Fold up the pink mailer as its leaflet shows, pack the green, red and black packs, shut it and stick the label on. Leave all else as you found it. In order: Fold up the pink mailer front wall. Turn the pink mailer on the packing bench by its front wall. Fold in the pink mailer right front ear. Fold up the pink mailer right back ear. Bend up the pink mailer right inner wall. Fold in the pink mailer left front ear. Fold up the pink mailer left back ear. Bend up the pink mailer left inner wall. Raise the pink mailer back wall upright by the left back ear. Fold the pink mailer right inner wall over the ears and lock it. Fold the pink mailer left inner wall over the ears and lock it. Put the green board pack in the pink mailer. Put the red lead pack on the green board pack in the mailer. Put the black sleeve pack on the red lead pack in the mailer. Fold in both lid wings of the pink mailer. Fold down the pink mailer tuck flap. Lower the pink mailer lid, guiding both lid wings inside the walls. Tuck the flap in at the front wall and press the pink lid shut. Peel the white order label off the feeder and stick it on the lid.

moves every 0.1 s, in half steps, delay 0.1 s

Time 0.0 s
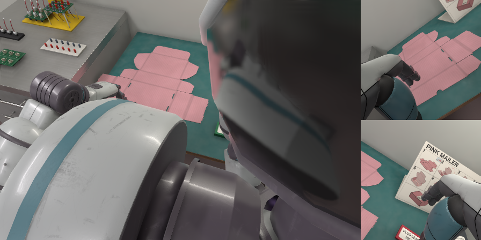C556 R549633382499600500532500595119t521486652i530630654m506630655e548670292 L447660362499600500468499405119t521513652i530370654m506370654e391647243

hold
R500492500e492492498 L502492501e496492500
R500474500e486474496 L501476503503500499500e490472501
R500452500503500499500e487454495 L501458503e487454502
R500440500e491444495 L501446503e485446505
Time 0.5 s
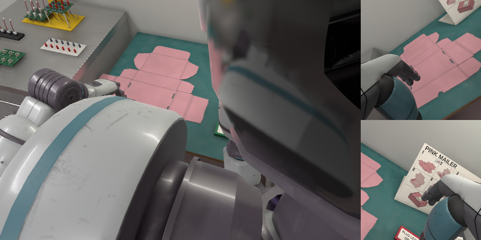C556 R549627382500600501532500595119t521486652i530630654m506630655e546665292 L447655363500600501468501405119t521513652i530370654m506370654e389642244

R500436500503500499500e495438497 L502438501501500498500e485446510
R500446500e495442492 L500446500e490452505
R500454500e496446488 L498456499500500500500e493456503
R500462500e497450482 L498462499e493460503
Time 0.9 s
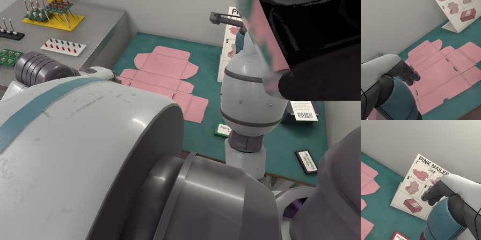C556 R550615382500600502532498595119t521486652i530630654m506630655e545652291 L447643363500600502468502405119t521513652i530370654m506370654e387632245

R500472500e497454477 L499468497499500502500e492460502
R501494498497500501500e499464467 L499486497497500501500e494466499
R501510498496500502500 L499502497496500500500
R498512499497500501500 L499508497497500501500
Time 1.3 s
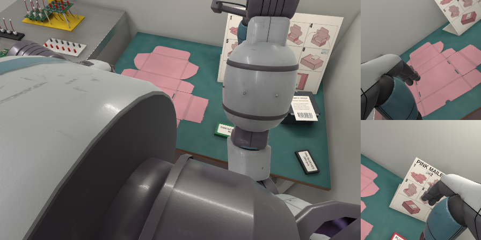C556 R550612382499600501532500595119t521486652i530630654m506630655e545644286 L447639362500600500468500405119t521513652i530370654m506370654e386625245

hold
R499490502
hold
hold
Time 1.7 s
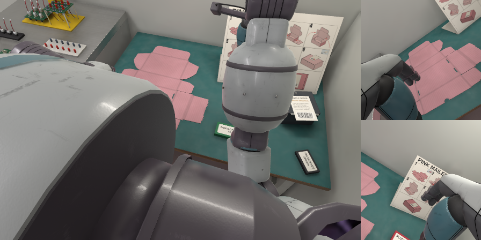C556 R549613382499600500532500595119t521486652i530630654m506630655e545645286 L447640362499600500468499405119t521514652i530370654m506370654e386626245

B499502500
L500498500 B499505501
B498509502
B497512502
B495514503
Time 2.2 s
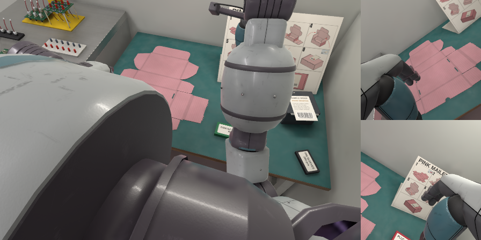C556 R547613382499600500532500595119t521486652i530630654m506630655e541645286 L444640362499600500468499405119t521513652i530370654m506370654e382626245

B495517503
B494520504
B493523504
B492525505
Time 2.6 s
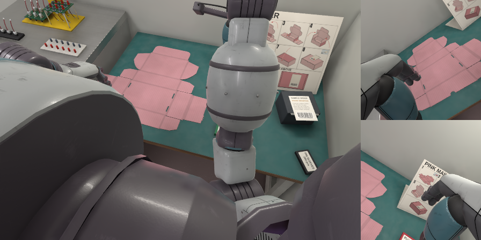C556 R537613382499600500531500595119t521486652i530630654m506630655e532645287 L435640361499600500469499405119t521514652i530370654m506370654e374626243

B492527505
B492530506
B491532506
B490534507
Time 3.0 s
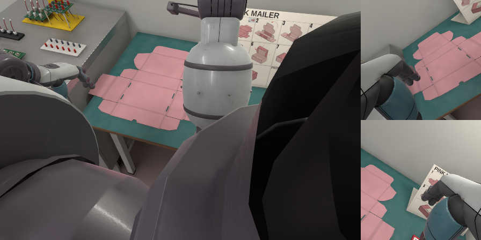C556 R523613383499600500529500596119t521486652i530630654m506630655e519645287 L421640360499600500470500404119t521514652i530370654m506370654e361626241

B489535507
B489537507
B489538507
B489539507
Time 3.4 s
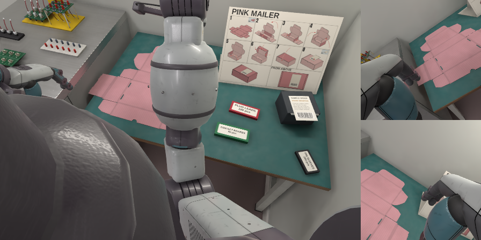C556 R504613383499600500527500596119t521486652i530630654m506630655e502645288 L402640359499600500472500404119t521514652i530370654m506370654e345626238

B488540508
B488541508
B488541508
B488541508
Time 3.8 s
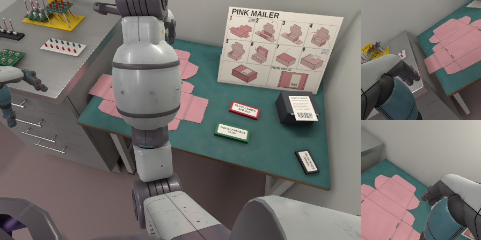C556 R483613383500600500525500597119t521486652i530630654m506630655e483645288 L382640357499600500475500403119t521514652i530370654m506370654e327626235

B487541508
B488540508
B488540507
B488539507
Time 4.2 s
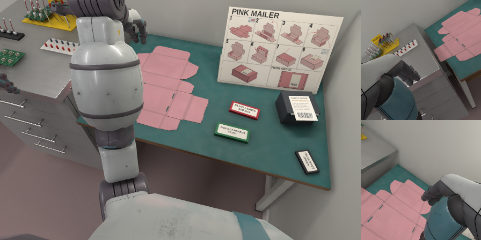C556 R461613383500600500523500597119t521486652i530630654m506630655e464645287 L361640354500600500477500403119t521514652i530370654m506370654e309626231

B489538507
B489537507
B490536507
B490534507
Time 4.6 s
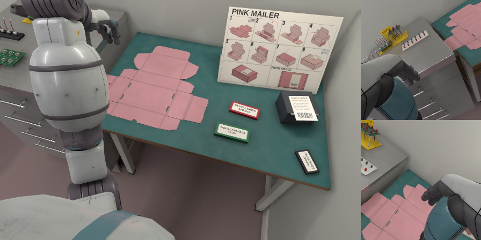C556 R442613382500600500521500598119t521486652i530630654m506630655e446645286 L342640351500600500479500402119t521513652i530370654m506370654e293626227

B491532506
B491530506
B492527505
B492525505
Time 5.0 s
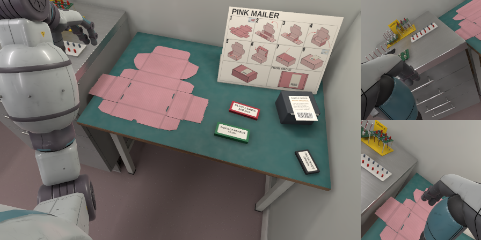C556 R425613381500600500519500598119t521486652i530630654m506630655e432645285 L326640348500600500481500402119t521514652i530370654m506370654e280626223

B493523504
B494520504
B495517503
B496515503
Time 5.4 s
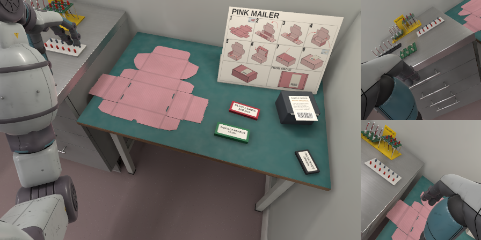C556 R414613380500600500518500598119t521486652i530630654m506630655e423645285 L315640346500600500482500402119t521514652i530370654m506370654e271626221

B497512502
B498508502
B498505501
hold
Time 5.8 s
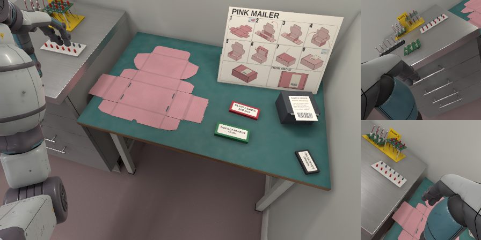C556 R408613380500600500517500598119t521486652i530630654m506630655e418645284 L310640345500600500482500402119t521514652i530370654m506370654e267626220

hold
hold
hold
hold
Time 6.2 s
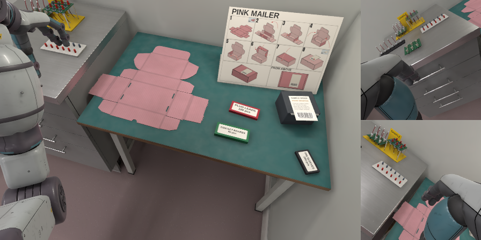C556 R408613379500600500517500598119t521486652i530630654m506630655e418645284 L310640344499600500482500402119t521513652i530370654m506370654e267626220

hold
hold
hold
hold
Lm500501500
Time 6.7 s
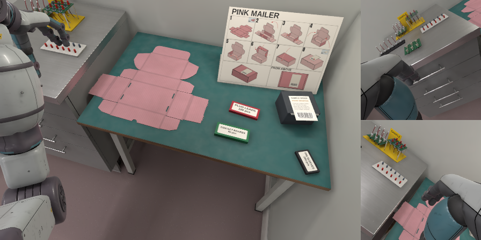C556 R408613379500600500517500598119t521486652i530630654m506630655e418645284 L310640345499600500482500402119t521513652i530370654m506370654e267626220

Li498500500m500515501
Li495500500m500552485
Li493500499m502570456
Li494500499m503555446
Lm502524459
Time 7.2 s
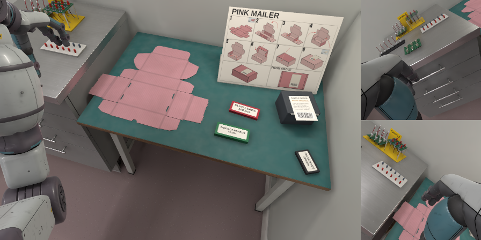C556 R408613379500600500517500598119t521486652i530630654m506630655e418645284 L310640345499600500482500402091t521514652i524371653m507434626e267626220

hold
Lm500502492
Lm500500494
hold
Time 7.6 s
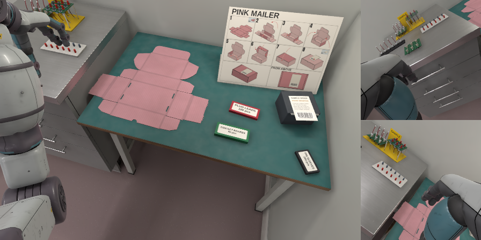C556 R408613379500600500517500598119t521486652i530630654m506630655e418645284 L310640345499600500482500402085t521514652i522371653m508446596e267626220

hold
hold
Rm500499500
Ri497500500m500482500
Ri494500500m500450485
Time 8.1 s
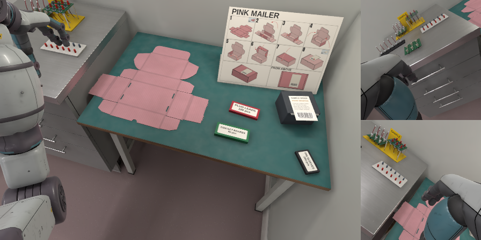C556 R408613379500600500517500598119t521486652i529630654m506626655e418645284 L310640345499600500482500402085t521514652i522371653m508446593e267626220

Ri493500499m502433457
Rm503446443
Ri497501500m503475456
hold
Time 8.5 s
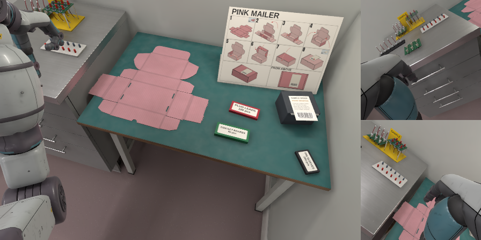C556 R408613379500600500517500598086t521486652i522630653m508555600e418645284 L310640345499600500482500402085t521514652i522371653m508446593e267626220

Rm500499493
hold
hold
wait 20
R533530496503502499500t500503501i500497501e565530492 L540500522500514500500t500497501i500510502
